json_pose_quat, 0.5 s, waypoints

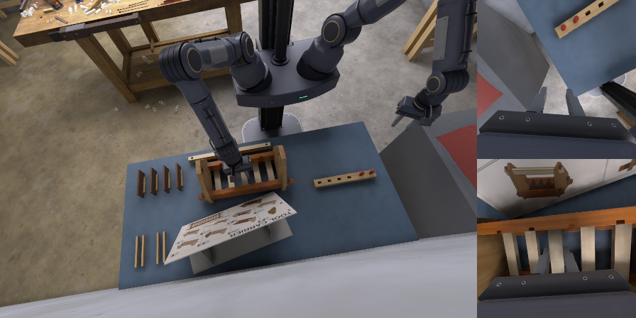R 457 -262 43, 18 17 -97, 0 -98 -17, 25. L 422 358 191, 0 0 -100, -58 -82 0, 38. Base. Camera 794 -241 947, -43 -3 -90, 15 98 -10
{"right": {"position": [0.457, -0.262, 0.043], "rotation": [0.087, -0.992, 0.007, -0.089], "gripper": 0.025}, "left": {"position": [0.422, 0.358, 0.191], "rotation": [0.001, 0.953, -0.302, -0.002], "gripper": 0.038}, "base": [0.000, 0.000, 0.000]}

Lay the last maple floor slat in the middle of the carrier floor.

{"right": {"position": [0.456, -0.264, 0.028], "rotation": [0.061, -0.994, 0.005, -0.087], "gripper": 0.000}, "left": {"position": [0.421, 0.358, 0.192], "rotation": [0.002, 0.953, -0.302, -0.002]}}
